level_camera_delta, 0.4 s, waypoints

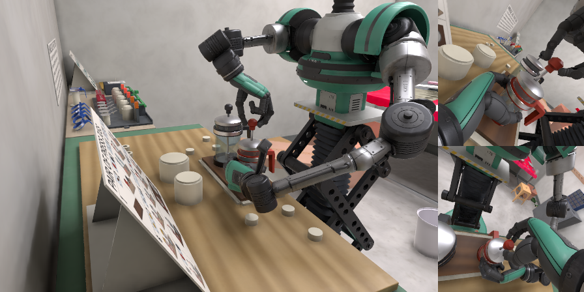R 94 246 825, 0 100 1, 100 0 -1, 25, tips 15 27 124, 24 68 125, 6 66 125, -10 40 66, -21 39 59. L 92 373 817, 44 24 86, 89 0 -46, 63, tips 15 -8 124, 24 -86 125, 6 -87 125, -10 -42 57, -22 -41 52. Base. Camera 466, 0 36 93, 100 -1 0

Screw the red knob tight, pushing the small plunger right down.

R500500500499551501481t501510498i500496500m500495499r500500500l500500500 L500500500500500500485t500489499i500505500m500505500r500499499l500500499 B500500499
